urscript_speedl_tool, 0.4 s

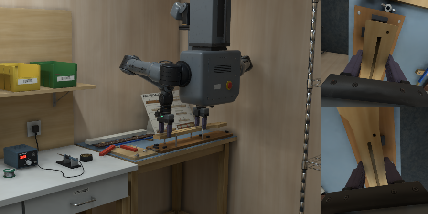R 262 598 2908, 0 100 0, 70 0 -71, 45. L 36 598 2684, 0 100 0, -70 0 71, 54. Base. Camera 1588, 0 16 99, 100 -1 0

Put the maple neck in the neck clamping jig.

speedl(in_tool([0.000, 0.004, 0.086, 0.00, 0.00, 0.00]), a=5) # right
rq_move(159) # right
speedl(in_tool([0.000, -0.004, 0.086, 0.00, 0.00, 0.00]), a=5) # left
rq_move(135) # left
set_base([0.000, 0.000, 0.000])
